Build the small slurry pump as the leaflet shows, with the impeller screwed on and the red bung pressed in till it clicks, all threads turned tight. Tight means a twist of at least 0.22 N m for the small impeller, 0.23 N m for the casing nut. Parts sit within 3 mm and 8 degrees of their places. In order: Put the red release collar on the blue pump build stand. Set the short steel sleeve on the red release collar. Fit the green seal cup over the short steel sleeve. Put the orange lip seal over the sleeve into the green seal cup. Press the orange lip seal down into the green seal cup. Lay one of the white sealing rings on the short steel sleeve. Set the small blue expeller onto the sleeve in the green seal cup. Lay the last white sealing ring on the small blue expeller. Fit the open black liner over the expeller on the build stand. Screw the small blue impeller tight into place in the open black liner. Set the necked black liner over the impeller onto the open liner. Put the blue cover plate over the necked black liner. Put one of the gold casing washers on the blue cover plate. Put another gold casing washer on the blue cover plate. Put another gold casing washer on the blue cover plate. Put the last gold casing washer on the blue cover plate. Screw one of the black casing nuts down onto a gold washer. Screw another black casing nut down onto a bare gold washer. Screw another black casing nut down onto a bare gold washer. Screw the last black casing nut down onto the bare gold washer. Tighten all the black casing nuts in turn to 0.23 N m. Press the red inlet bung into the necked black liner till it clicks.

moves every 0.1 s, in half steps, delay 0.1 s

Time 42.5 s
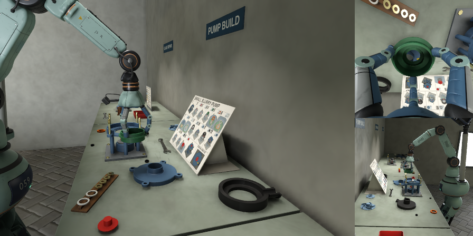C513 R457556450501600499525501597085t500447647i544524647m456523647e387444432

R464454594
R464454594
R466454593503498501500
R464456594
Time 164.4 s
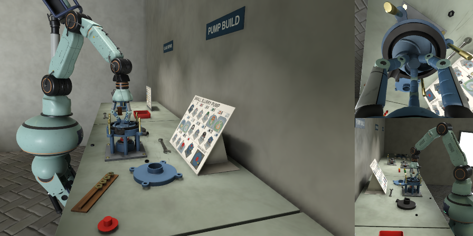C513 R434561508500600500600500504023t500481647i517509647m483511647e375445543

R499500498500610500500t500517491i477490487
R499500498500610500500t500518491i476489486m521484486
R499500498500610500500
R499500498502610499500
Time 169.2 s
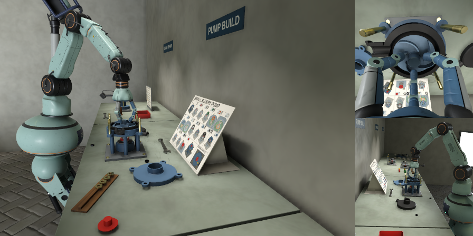C513 R434560508500600500504500600045t500469647i526516647m474515647e374445544

R500504500500382500500
R500504500500392500500
R500502500500432500500
hold
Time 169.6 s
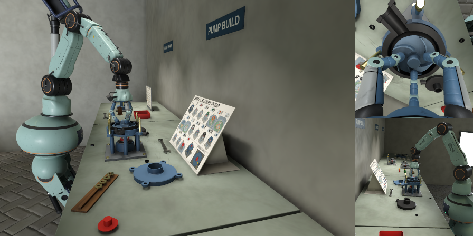C513 R434561508500600500430500571045t500469647i526516647m474515647e375445544

hold
hold
Rt500512500i490494500m510494500
R500500500500504500500
R500500500500510500500t500513500i490494500m510494500
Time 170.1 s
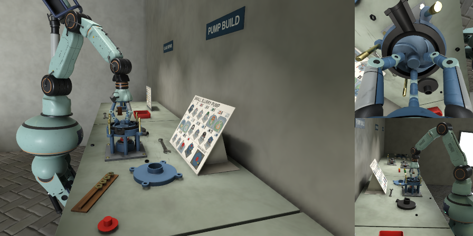C513 R434561508500600500427500568036t500475647i523514647m477513647e375445544

R500500500500520500500t500503499i496497499m504498499
R500502500500554500500t500507496i492495495m510494495
R500502500500590500500t500512494i486492492m515490491
R500500500500606500500t500512494i486494492
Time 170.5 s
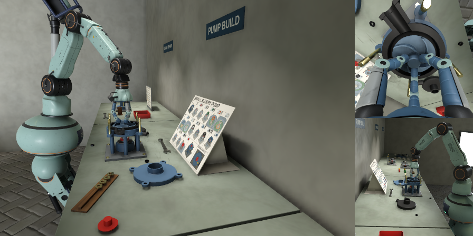C513 R434562508500600500451500587025t500480646i518509646m483512647e375445544

R499500498500608500500t500512494i485494492m513489491
R499500498500610500500t500513493i483493491m515487490
R500498500500610500500t500515493i481491490m517486489
R500498500502610499500t500515493i481490489m518485488
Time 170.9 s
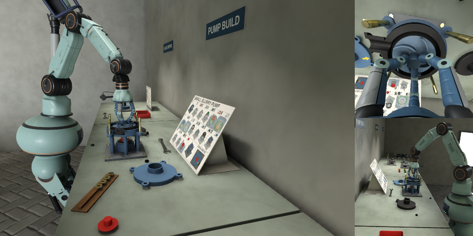C513 R434562508500600499530501595023t500481646i517510646m483512646e375445544

R502498499502610499500
R501498497501610502500i481491489
R501498497501610502500
R501498497500608500500
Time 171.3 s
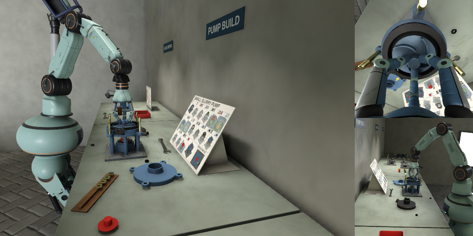C513 R434562508499600500591501541023t500481646i517509646m483511646e375445543

R499498498502608499500
R499498498502610499500
R499498498500610500500
R499498498500610500500
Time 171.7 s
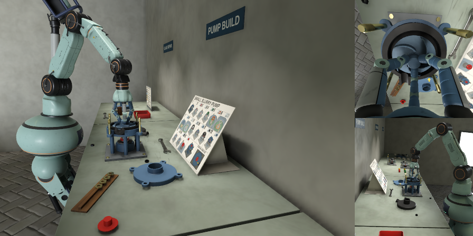C513 R434562508500600501592501462023t500481646i517509646m483511646e375445543

R499498498500610500500i480492489m517485489
R499498498500610500500
R499498498500610500500
R499498498500610500500
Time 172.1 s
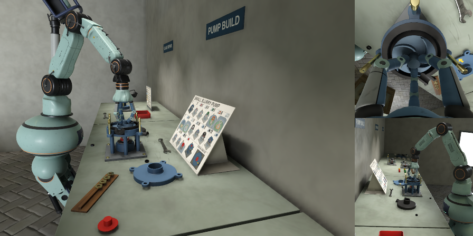C513 R435562508500600500534500406023t500481646i517509645m483511646e375445543

R499498498502610499500
R499498498502610499500
R497498499500610500500
R497498499500610500500
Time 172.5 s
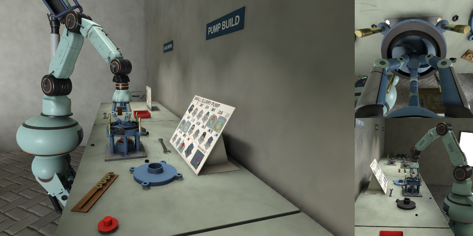C513 R435562508500600501454501411023t500480646i517509645m483510646e375445543

R497498499500610500500
R497498499500610500500
R498498501501610502500
R498498501501610502500
